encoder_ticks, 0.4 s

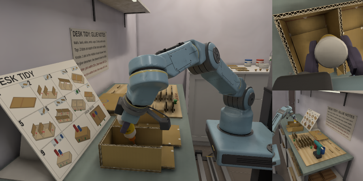R joints -49 53 21 46 -83 110 23, 511 493 961, 40 -33 -85, 3 -93 37, 37. Torso joints 404. Base. Camera 381 976 1205, 18 -95 -26, -98 -18 -3
1494,2655,2285,2572,1106,3304,2314,37,404,0,0,2048

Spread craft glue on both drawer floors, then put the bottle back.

1528,2646,2320,2554,1143,3250,2341,33,404,0,0,2048
